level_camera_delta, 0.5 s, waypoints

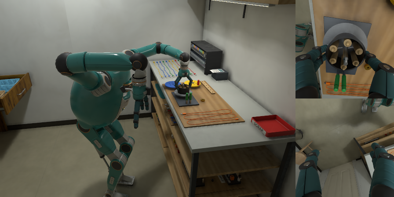R -42 489 819, 0 100 0, 22 0 97, 126, tips 0 -75 146, 12 74 147, -12 74 147. L 257 693 1568, 1 100 0, 98 -1 22, 84, tips 0 54 145, 12 -47 147, -12 -47 146. Base. Camera 785, -1 45 89, 100 2 0

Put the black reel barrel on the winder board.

L501449499499501501485t500485500i500511499m500512499 B500500500
